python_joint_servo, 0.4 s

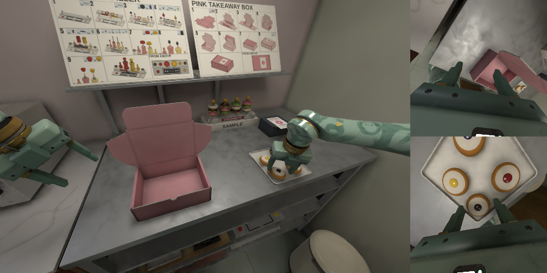R joints 130 80 -125 118 -125 93 -137, 448 -412 39, 13 -7 -99, -53 -85 -1, 66. L joints 116 56 -87 110 132 -94 112, 516 203 181, 18 -32 -93, 44 -82 37, 70. Torso joints 232. Base. Head -18 35. Camera 197 -27 442, 78 -25 -57, -31 -95 0
right.servo_j([2.268, 1.394, -2.174, 2.063, -2.183, 1.620, -2.393])
right.gripper.move(0.066)
left.servo_j([2.028, 0.976, -1.524, 1.913, 2.306, -1.646, 1.953])
left.gripper.move(0.070)
torso.move(0.232)
base.move(0.000, 0.000, 0.000)
head.move(-0.315, 0.612)

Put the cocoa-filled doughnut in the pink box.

right.servo_j([2.215, 1.387, -2.184, 2.054, -2.190, 1.554, -2.355])
right.gripper.move(0.060)
